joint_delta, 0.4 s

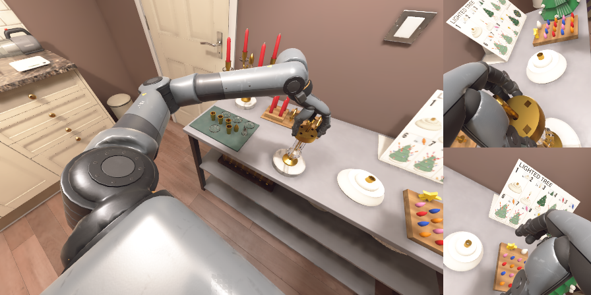R joints 82 100 -52 116 -93 84 -126, 492 -257 328, 1 1 -100, 97 -26 0, 96, tips 17 -13 122, 29 106 123, 6 107 125, -18 107 121. L joints 63 59 -49 112 86 -63 16, 567 41 196, -11 -11 -99, -63 78 -2, 60, tips 16 -9 124, 27 -84 124, 6 -86 124, -14 -43 56. Torso joints 570. Base. Head 38 50. Camera 112 47 541, 51 39 -77, 61 -79 0

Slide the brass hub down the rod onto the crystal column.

R500500500501500500501500 L491499496502491508498485t504462491i498521497m500518497r500500500
